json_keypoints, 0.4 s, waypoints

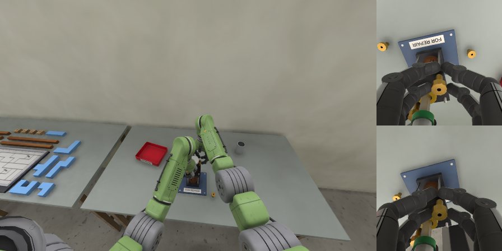R 608 -16 176, -12 3 -99, -23 -97 0, 0, tips 18 -10 144, 18 6 142, -18 18 146, -18 -18 146. L 512 54 177, 12 -2 -99, 24 97 1, 0, tips 18 10 143, 18 -6 142, -18 -17 147, -18 18 147. Base. Camera 120 8 844, 76 7 -64, 10 -100 0
{"right": {"points": [622.2, -19.3, 295.3, 610.2, -6.0, 176.2, 605.4, -25.7, 176.2], "thumb": [18.3, -10.2, 143.6], "index": [18.4, 6.1, 142.2], "middle": [-18.4, 17.7, 146.2], "ring": [-18.4, -17.7, 145.6]}, "left": {"points": [497.1, 57.1, 295.6, 513.9, 63.9, 176.6, 509.1, 44.5, 176.4], "thumb": [18.4, 9.6, 143.3], "index": [18.4, -6.4, 142.3], "middle": [-18.4, -17.4, 146.5], "ring": [-18.4, 17.8, 146.5]}, "base": [0.0, 0.0, 0.000]}

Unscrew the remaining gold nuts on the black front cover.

{"right": {"points": [615.4, -31.4, 295.8, 619.7, -3.0, 176.7, 588.8, -42.1, 176.6], "thumb": [18.3, -23.0, 147.1], "index": [18.4, 23.1, 147.2], "middle": [-18.4, 24.2, 147.2], "ring": [-18.4, -23.0, 146.8]}, "left": {"points": [503.1, 69.9, 295.0, 530.6, 81.0, 176.0, 499.2, 41.6, 175.7], "thumb": [18.4, 23.5, 147.0], "index": [18.4, -23.0, 146.7], "middle": [-18.4, -22.7, 146.6], "ring": [-18.4, 23.1, 146.5]}}
